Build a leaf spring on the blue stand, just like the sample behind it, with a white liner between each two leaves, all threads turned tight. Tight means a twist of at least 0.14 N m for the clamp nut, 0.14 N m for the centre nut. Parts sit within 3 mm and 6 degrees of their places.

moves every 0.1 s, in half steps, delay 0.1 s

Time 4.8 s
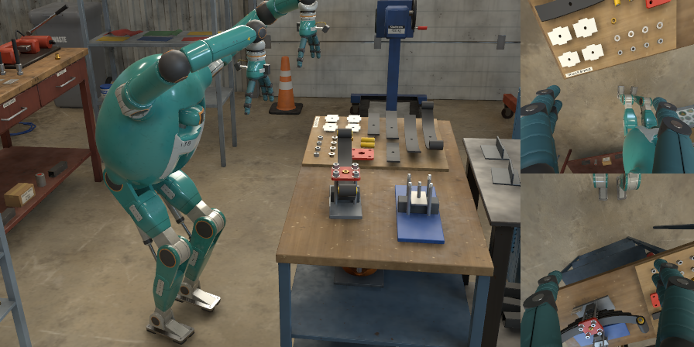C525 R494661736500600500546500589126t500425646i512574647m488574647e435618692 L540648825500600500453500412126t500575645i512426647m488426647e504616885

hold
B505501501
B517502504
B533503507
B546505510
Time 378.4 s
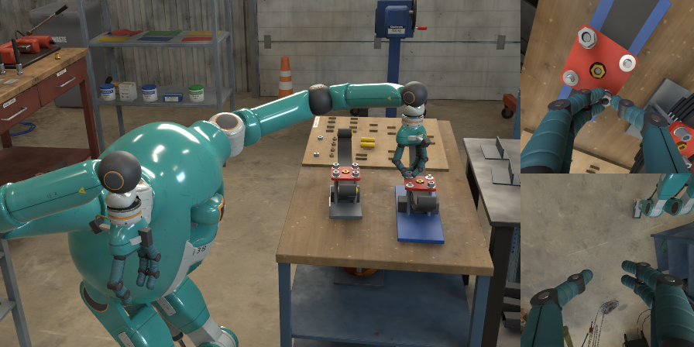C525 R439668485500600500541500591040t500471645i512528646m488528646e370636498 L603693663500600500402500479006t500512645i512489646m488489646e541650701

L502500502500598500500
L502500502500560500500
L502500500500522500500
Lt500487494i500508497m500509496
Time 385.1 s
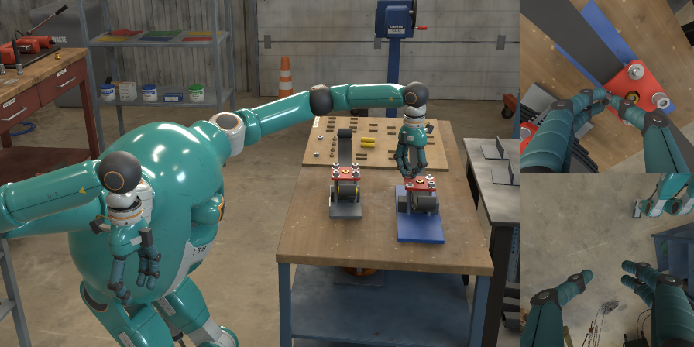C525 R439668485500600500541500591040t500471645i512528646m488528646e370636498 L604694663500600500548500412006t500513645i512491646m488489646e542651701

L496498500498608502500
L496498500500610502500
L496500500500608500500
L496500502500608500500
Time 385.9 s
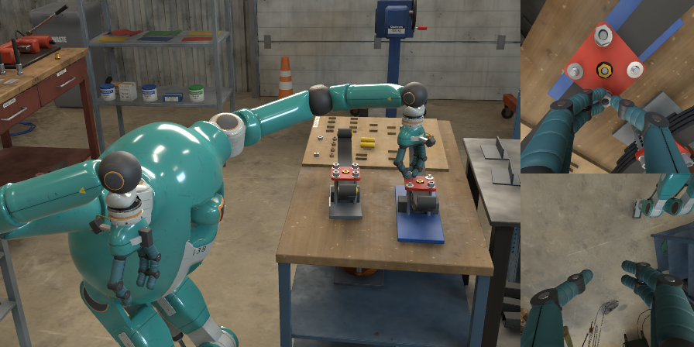C525 R439668485500600500541500591040t500471645i512528646m488528646e370636498 L603694663500600500409500458006t500512645i512490646m488489646e541651701

L498500504498608500500
L500500502500602500500
L500500502502564502500t500486494i500512494m500511496
hold
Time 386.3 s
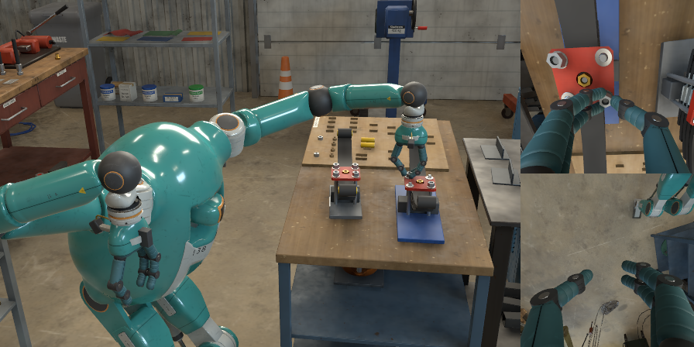C525 R439668485500600500541500591040t500471645i512528646m488528646e370636498 L603694663500600500406500535006t500512645i512490646m488489646e541651702

L500500500500502500500
hold
hold
L498498500500498500500t500490496i500509497m500508497
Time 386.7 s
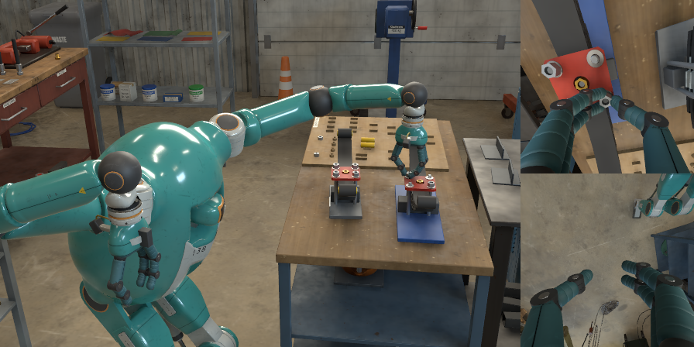C525 R439668485500600500541500591040t500471645i512528646m488528646e370636498 L603694663500600500410500544006t500512645i512491646m488489646e541651702

Lt500496499i500503499m500503499
L500500500500498500500t500501500i500499500m500499500
Lt500502500i500498500m500498500
Lt500503500i500497500m500497500
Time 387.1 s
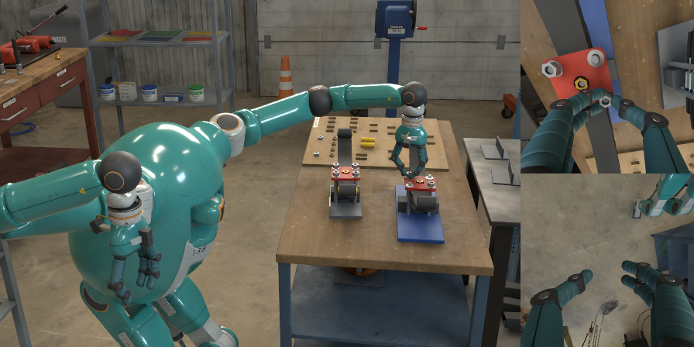C525 R439668485500600500541500591040t500471645i512528646m488528646e370636498 L603694663500600500410500543008t500513645i512489647m488488647e541651702

L500500500500492500500t500504500i500496500m500496500
L500500500500450500500t500505500i500493500m500495500e498492502
L500500500500406500500i500492500m500495500
L500498498500388500500i500493500m500497500
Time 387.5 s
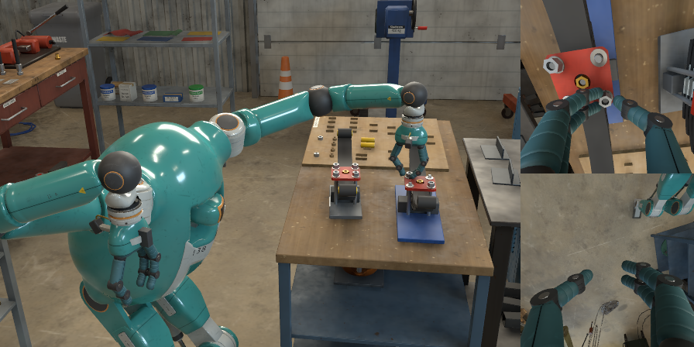C525 R439668485500600500541500591040t500471645i512528646m488528646e370636498 L603694663500600500404500528017t500518645i512485647m488484647e541651702

L500500496500384500500i500498500m500499500
L500500498500382500500i500501500
L500500498500382500500
L502500498500382500500
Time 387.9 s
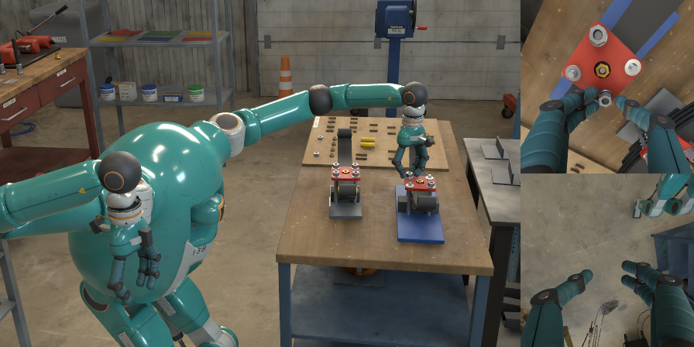C525 R439668485500600500541500591040t500471645i512528646m488528646e370636498 L603694663500600500416500445023t500520645i512480647m488481647e541651701

L502500498502384500500
L502500500502382500500
L502500500500382498500e500492502
L502500500500382498500
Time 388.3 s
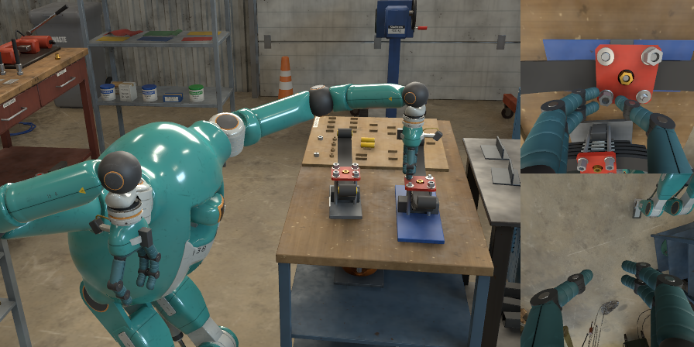C525 R439668485500600500541500591040t500471645i512528646m488528646e370636498 L603694662499600500490500401022t500520645i512481647m488481647e542651701

L502500500500382500500
L502500502500384500500
L502500502500384500500
L502500502502382500500
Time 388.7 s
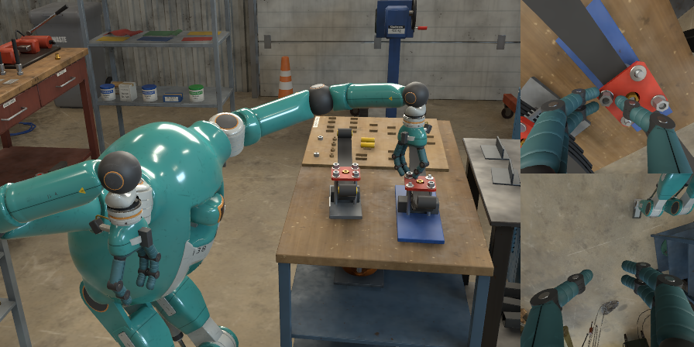C525 R439668485500600500541500591040t500471645i512528646m488528646e370636498 L604694663500600500570500429022t500520645i512481647m488481647e542650701

L500500502502382500500
L500500502500382500500
L500500502500382500500
L500500502500382500500e498494504
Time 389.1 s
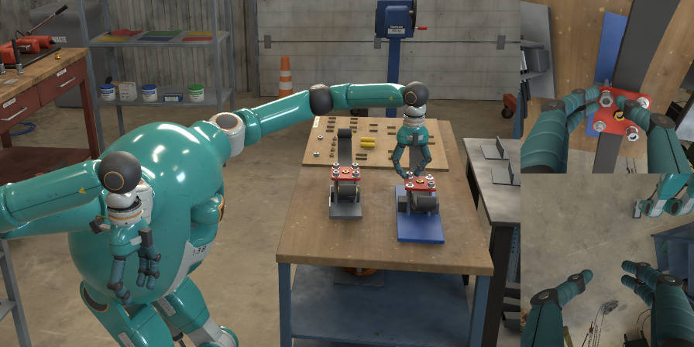C525 R439668485500600500541500591040t500471645i512528646m488528646e370636498 L604694663500600500600500509022t500520645i512481647m488481647e542650701

L498500502500382500500
L498498502502384498500
L498500502502384500500
L498500502500382500500
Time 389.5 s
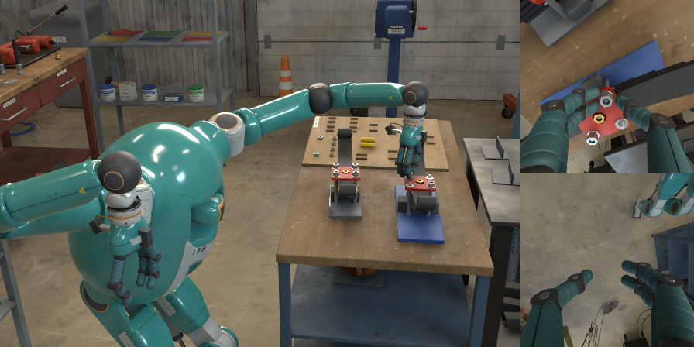C525 R439668485500600500541500591040t500471645i512528646m488528646e370636498 L604694663500600500556500583022t500520645i512481647m488481647e541649701

L498500500500390500500
L498500500500432500500
L500500500500476500500
hold
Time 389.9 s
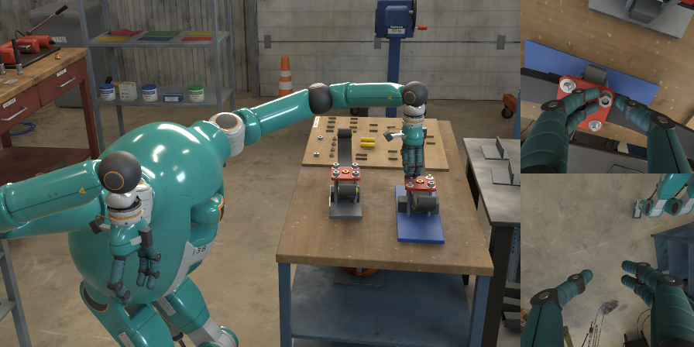C525 R439668485500600500541500591040t500471645i512528646m488528646e370636498 L603694664500600500486500599022t500520645i512481647m488481647e541649701

hold
L500500500500502500500t500496500i500504500m500504500
L502500500500504500500t500495500i500505500m500505500
Lt500495500i500505500m500505500
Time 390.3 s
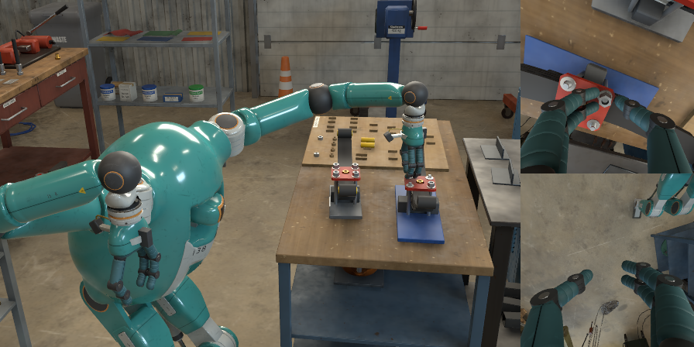C525 R439668485500600500541500591040t500471645i512528646m488528646e370636498 L603694664500600500485500599021t500519645i512482647m488482647e541649701

Lt500495500i500505500m500505500
Lt500495500i500501500m500505500
Lt500500501m500505500
Lt500496498i500504498m500503498
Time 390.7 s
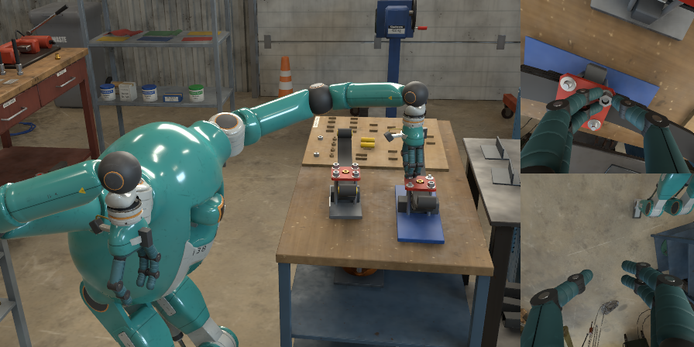C525 R439668485500600500541500591040t500471645i512528646m488528646e370636498 L604694664500600500486500599010t500514646i512486647m488487647e541650701

L500500500500508500500t500489495i500510496m500507496
L500500500500546500500t500486493i500512495m500509495
L502500500500586500500i500510496e498496502
L502500500500604500500m500509497
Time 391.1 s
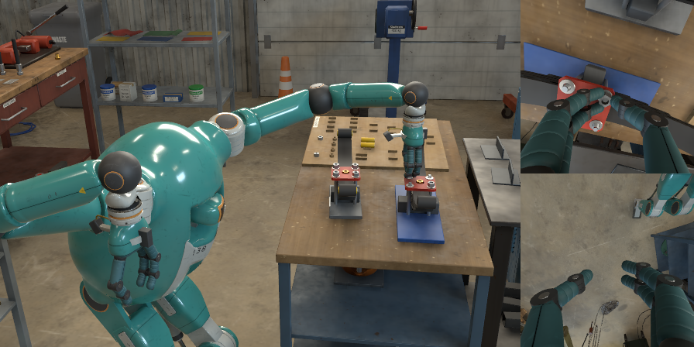C525 R439668485500600500541500591040t500471645i512528646m488528646e370636498 L604694664500600500501500600007t500512645i512488646m488489646e541650701

L502498500498608500500i500510497m500510497
L500498498500608500500t500486493i500511496m500511496
L500500498500608500500t500484492i500513495m500513495
L500500498500608500500t500483491m500513494
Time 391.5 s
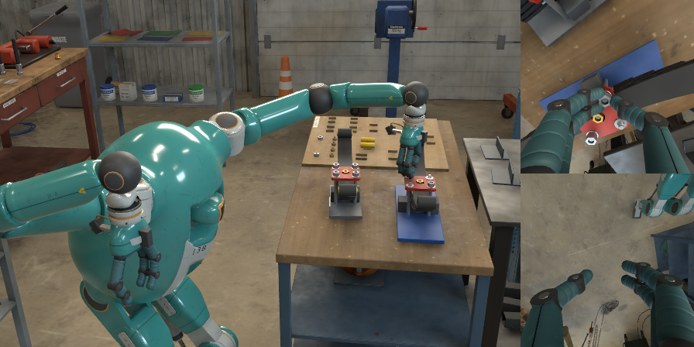C525 R439668485500600500541500591040t500471645i512528646m488528646e370635498 L604694663500600500572500569006t500512645i512488646m488489646e541650701

L500500498500608500500
L500500498500610500500
L498500500500610502500
L498500500500608500500
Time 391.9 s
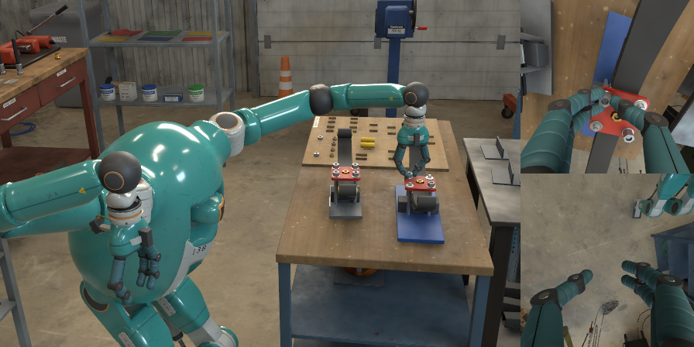C525 R439668485500600500541500591040t500471645i512528646m488528646e370635498 L604694663500600500600500495005t500511645i512489646m488489646e542650701

L498498500500608500500
L498498500500608500500e500494502
L498500500500608500500
L498500502500608500500
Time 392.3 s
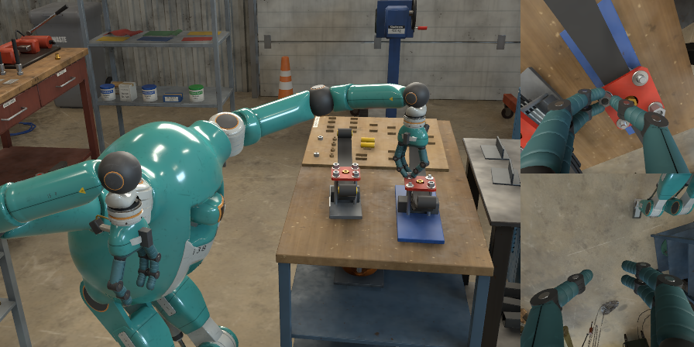C525 R439668485500600500541500591040t500471645i512528646m488528646e370636498 L604694662500600500565500424005t500512645i512489646m488490646e542650700

L498500502500610500500
L498500502500610500500
L498498504500608500500
L498498504500608500500
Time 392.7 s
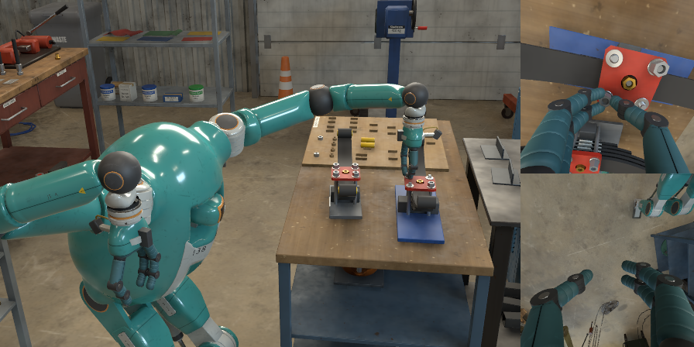C525 R439668485500600500541500591040t500471645i512528646m488528646e370636498 L604694662500600500489500401005t500512645i512489646m488490646e542651701

L498500504500604500500
L500498504500578500500
L500498502500552502500
L500500500500476500500
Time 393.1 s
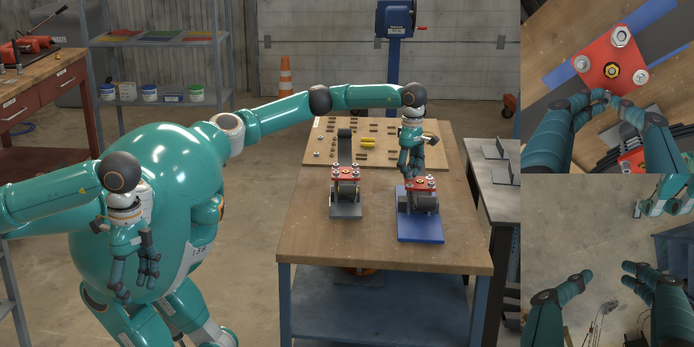C525 R439668485500600500541500591040t500471645i512528646m488528646e370636498 L603694663500600500426500432006t500512645i512489646m488490645e541651701

Lm500510496
hold
hold
hold
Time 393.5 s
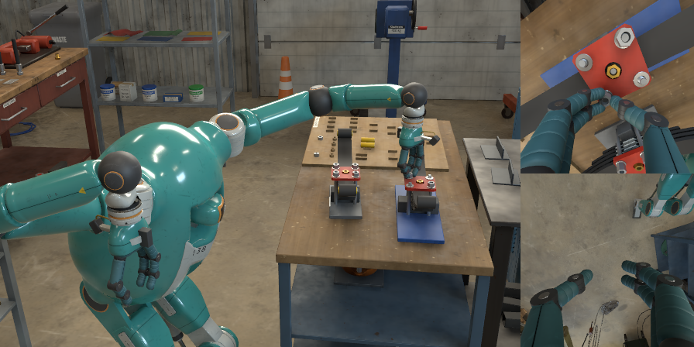C525 R439668485500600500541500591040t500471645i512528646m488528646e370636498 L603694662500600500434500425006t500512645i512489646m488490646e541651701

Lt500491497i500506498m500506498
Lt500500501i500501500m500501500
Lt500501500i500499500m500499500
Lt500502499i500497500m500497500
Lt500503499i500496500m500496500
Lt500505500i500495500m500493500
Lt500505500i500495500m500493500
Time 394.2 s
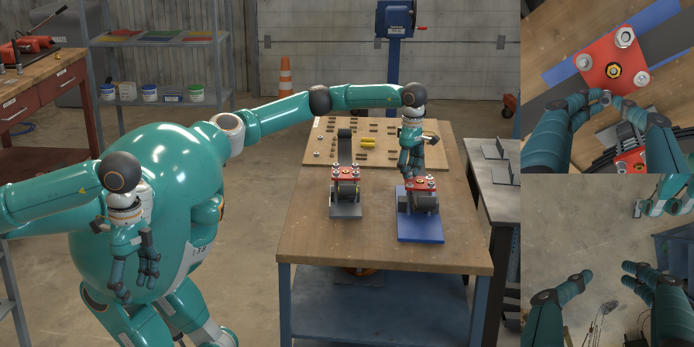C525 R439668485500600500541500591040t500471645i512528646m488528646e370636498 L603694663500600500434500425013t500516645i512485646m488486646e541651701

hold
Lt500502500
hold
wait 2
L496476508500498500500m500501500
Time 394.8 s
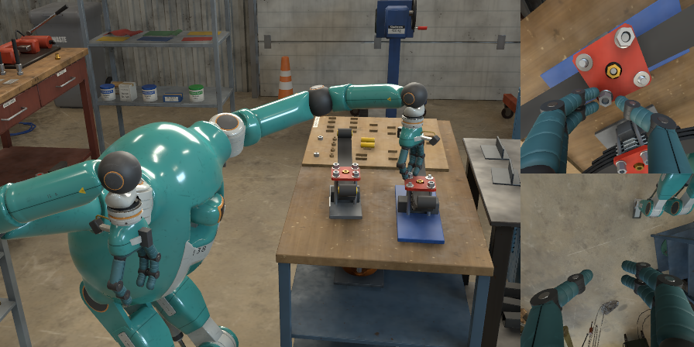C525 R439668485500600500541500591040t500471645i512528646m488528646e370636498 L603694663500600500434500425022t500520645i512481646m488480646e541651701

L490452520500490500500
L474438548500470500500
L457438574500448500500
L447440592500436500500
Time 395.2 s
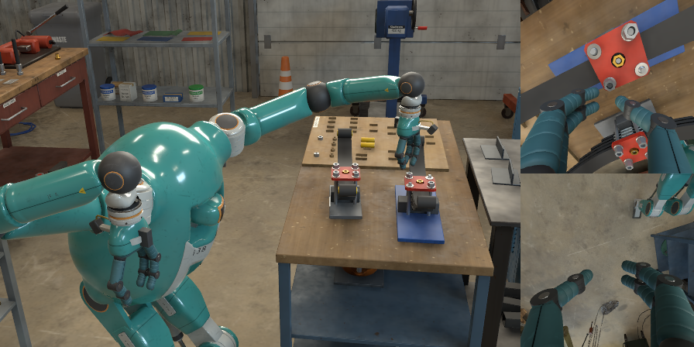C525 R439668485500600500541500591040t500471645i512528646m488528646e370636498 L600686668500600500442500419022t500520645i512481646m488481646e539648705

L443446601500434500500
L441450605500434500500
L439456605500432502500
L439460607498432502500
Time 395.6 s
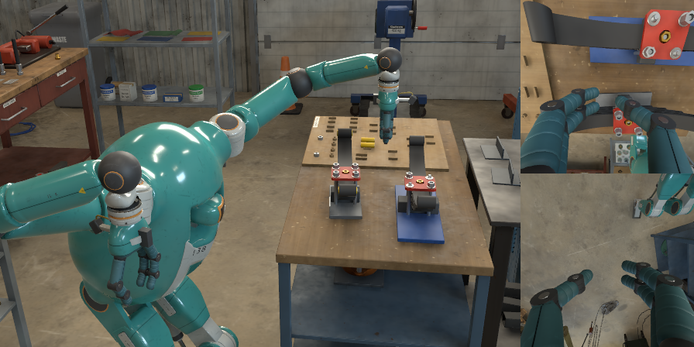C525 R439668485500600500541500591040t500471645i512528646m488528646e370636498 L588674689501600500488501401022t500520645i512481646m488481646e524640719

L439466609500432500500
L437472609500434500500
L437480611500434502500e420478531
L437488613500432502500e424484525
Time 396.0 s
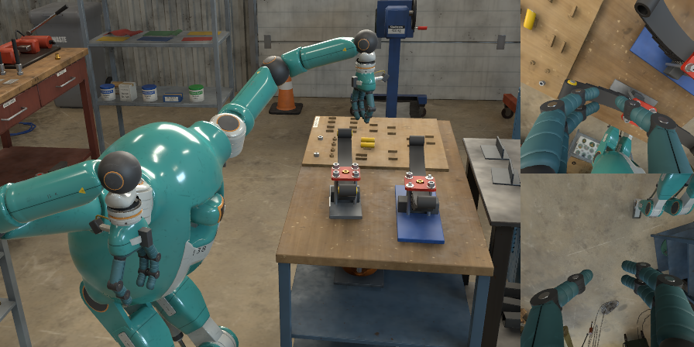C525 R439668485500600500541500591040t500471645i512528646m488528646e370636498 L574666713501600500538500408022t500520645i512481646m488481646e506633729

L437498611502432500500e424484521
L437510611502434500500e426484515
L437524609500434500500e432488511
L439546603502432500500e440494509
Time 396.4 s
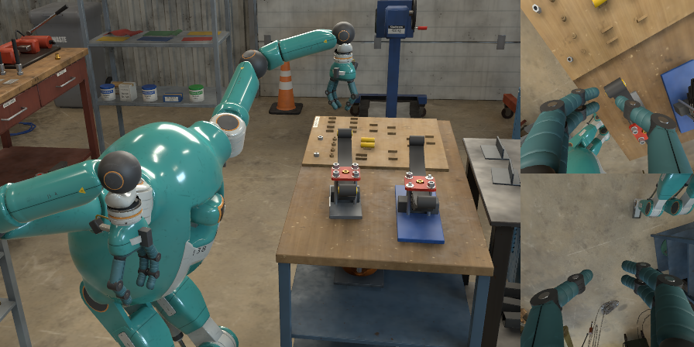C525 R439668485500600500541500591040t500471645i512528646m488528646e370636498 L560666737500600500579499438022t500520645i512481646m488481646e489629734

L445564594502432500500e450498508
L455584578502434500500e464504508
L463598564502434500500e472508506
L472604544500440500500e484510506
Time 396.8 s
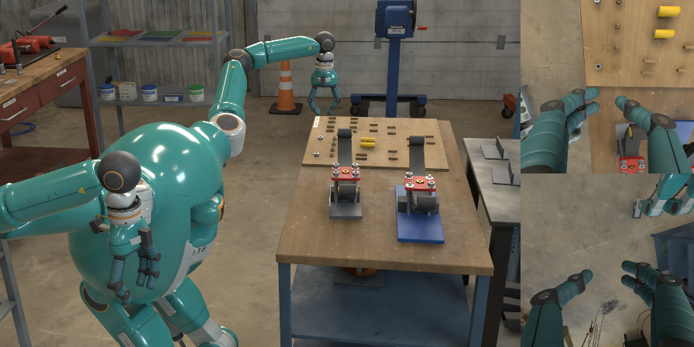C525 R439668485500600500541500591040t500471645i512528646m488528646e370636498 L549680757500600500599500485022t500520645i512481646m488481646e478629736

L482598528500446500500e494512506
L490584516502454500500
L496568506502464500500
L498548502502480500500
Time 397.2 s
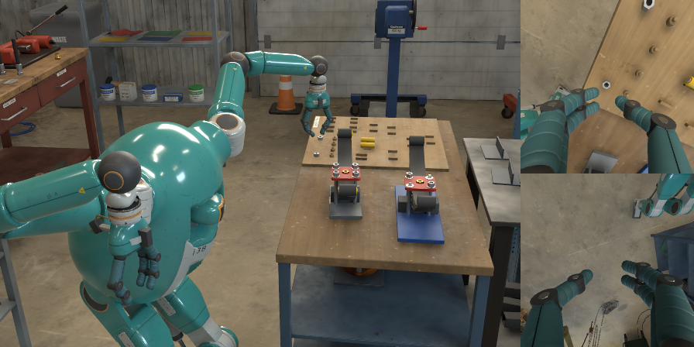C525 R439668485500600500541500591040t500471645i512528646m488528646e370636498 L545701764500600499596500527022t500520645i512481646m488481646e477632737

L498530502500492500500
L498514502
L500504500
hold
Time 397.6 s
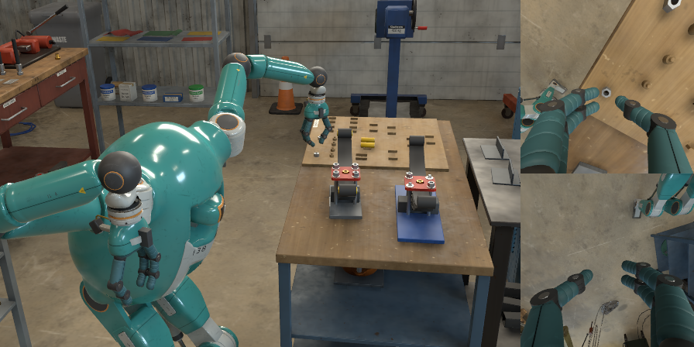C525 R439668485500600500541500591040t500471645i512528646m488528646e370636498 L544709765500600499593501537022t500520645i512481646m488481646e478632737

hold
hold
L502506500502468498500
L502512498502434498500e504496498
L500514496500418500500e506496498
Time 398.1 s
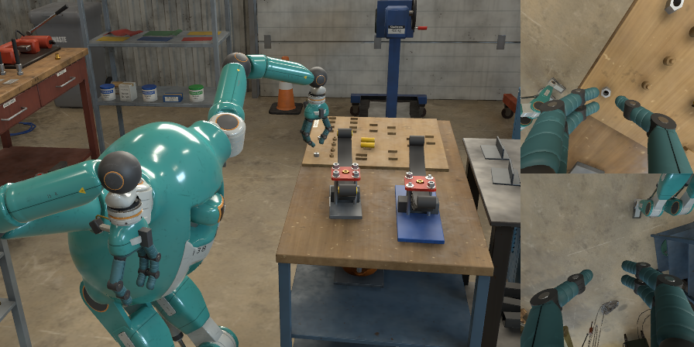C525 R439668485500600500541500591040t500471645i512528646m488528646e370636498 L544709765500600500589500545022t500520645i512481646m488481646e478632737

L500514496500414498500e508492496
L500514498502414498500e508490494
L502514498500418498500e510492496
L500522498500442500500e510496498
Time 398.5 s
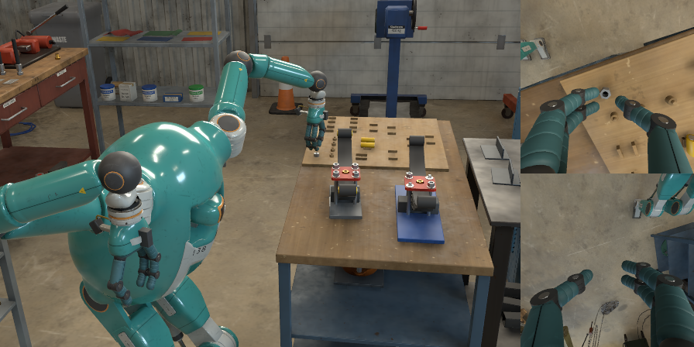C525 R439668485500600500541500591040t500471645i512528646m488528646e370636498 L544712764500600500545499589022t500520645i512481646m488481646e479630736

L500528500500468500500
L500526500500486500500
L500518500
L500510498
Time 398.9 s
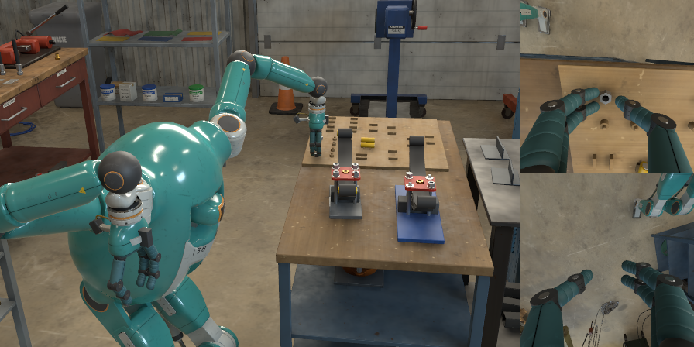C525 R439668485500600500541500591040t500471645i512528646m488528646e370636498 L545717764500600500517500599022t500520645i512481646m488481646e482630736

hold
L500500500
Lt500500501
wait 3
Lt500495500i500503501m500503501
Lt500494500i500504501m500504501
